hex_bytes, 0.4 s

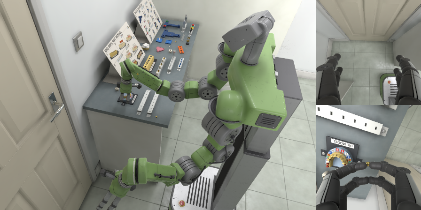R -168 1011 1026, -12 99 -1, 4 0 -100, 4, tips 18 -10 131, 18 10 131, -18 6 129, -18 -6 129. L -153 905 402, -44 89 12, 26 0 97, 126, tips 18 74 147, 18 -74 147, -18 -74 147, -18 74 147. Base. Camera 1085, 2 71 70, 100 -3 0

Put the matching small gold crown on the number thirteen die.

74C51B80885C819B0FFFF800800800800800800800800800800800800804804802800800800000800800800800800800800800800800800800800800800
